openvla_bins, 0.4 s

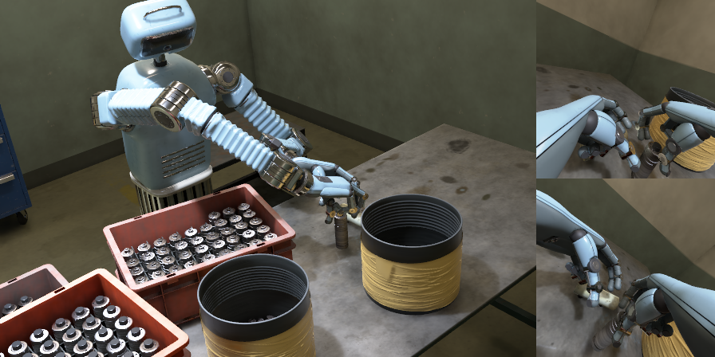R 185 92 1687, 10 87 48, 92 -26 28, 50, tips 16 56 128, 26 122 127, 7 122 127, -9 63 71, -21 61 63. L 178 54 1739, 12 86 -49, -99 8 -10, 58, tips 16 -52 128, 25 -126 127, 7 -126 127, -9 -63 72, -21 -61 62. Camera 1793, -10 -87 -47

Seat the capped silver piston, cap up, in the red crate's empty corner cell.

128 128 128 128 128 128 90 128 132 127 128 124 128 128 124 127 128 128 128 128 128 128 128 128 128 128 128 128 136 128 128 128 128 128 128 128 128 128 128 128 128 128 128 128
